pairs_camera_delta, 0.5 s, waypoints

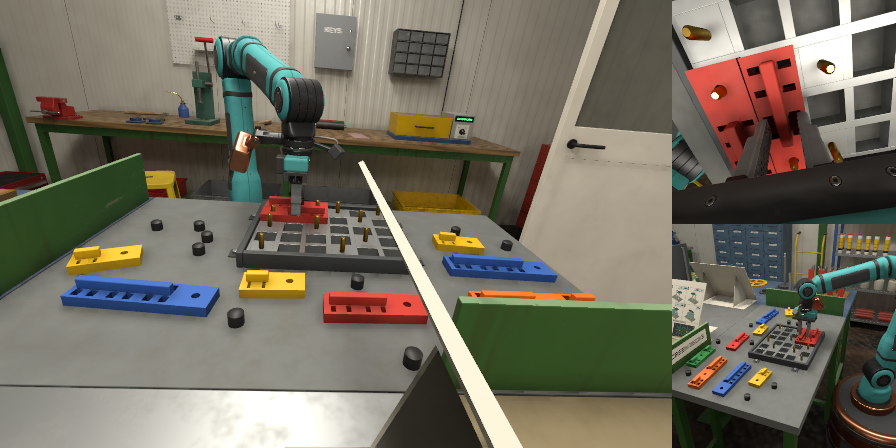R -89 -39 712, -7 91 40, 4 40 -92, 29. Camera 303, 7 -92 -39

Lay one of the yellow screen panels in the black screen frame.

position x=-3 y=-11 z=-60 rotation rx=+0.0 ry=-0.2 rz=-0.1
